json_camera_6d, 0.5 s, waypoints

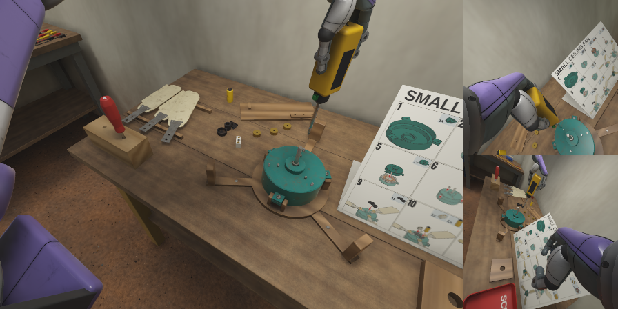R 478 75 161, 0 68 73, -34 -69 64, 16, tips 17 25 106, 17 69 108, 6 44 74, -10 40 66. L 170 -154 366, 6 72 69, -82 43 -37, 36, tips 12 -19 124, 22 -70 125, 5 -71 125, -12 -67 122. Base. Head 32 47. Camera 491, 0 -68 -73
{"right": {"position": [0.478, 0.075, 0.161], "rotation": [-0.939, 0.252, -0.234, -0.344, -0.689, 0.638], "gripper": 0.016, "thumb": [0.017, 0.025, 0.106], "index": [0.017, 0.069, 0.108], "middle": [0.006, 0.044, 0.074], "ring": [-0.010, 0.040, 0.066]}, "left": {"position": [0.170, -0.154, 0.366], "rotation": [0.568, 0.546, -0.616, -0.820, 0.433, -0.373], "gripper": 0.036, "thumb": [0.012, -0.019, 0.124], "index": [0.022, -0.070, 0.125], "middle": [0.005, -0.071, 0.125], "ring": [-0.012, -0.067, 0.122]}, "base": [0.000, 0.000, 0.000], "head": [0.564, 0.819]}

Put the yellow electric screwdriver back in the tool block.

{"right": {"position": [0.478, 0.075, 0.161], "rotation": [-0.939, 0.253, -0.232, -0.344, -0.691, 0.636], "gripper": 0.016, "thumb": [0.018, 0.024, 0.107], "index": [0.017, 0.070, 0.108], "middle": [0.006, 0.043, 0.074], "ring": [-0.010, 0.040, 0.066]}, "left": {"position": [0.048, -0.191, 0.372], "rotation": [0.641, 0.504, -0.579, -0.765, 0.481, -0.428], "gripper": 0.021, "thumb": [0.018, -0.050, 0.115], "index": [0.021, -0.053, 0.121], "middle": [0.005, -0.061, 0.122], "ring": [-0.012, -0.064, 0.121]}, "base": [0.001, 0.000, 0.000], "head": [0.563, 0.819]}
